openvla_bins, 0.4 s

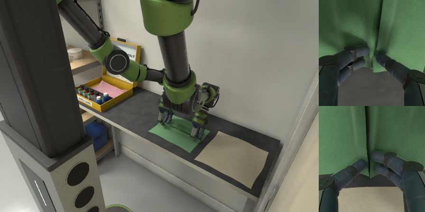R 183 153 1060, -1 83 55, 59 -44 68, 10, tips 0 -17 144, 12 8 146, -12 13 146. L 30 87 1155, -2 84 55, -59 43 -68, 12, tips 0 15 145, 12 -12 146, -12 -17 146. Base. Camera 718, 2 -84 -54

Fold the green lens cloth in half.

127 129 128 128 128 128 104 128 112 129 128 150 129 128 146 129 127 129 128 128 128 128 105 128 146 129 128 109 129 128 112 129 128 128 128
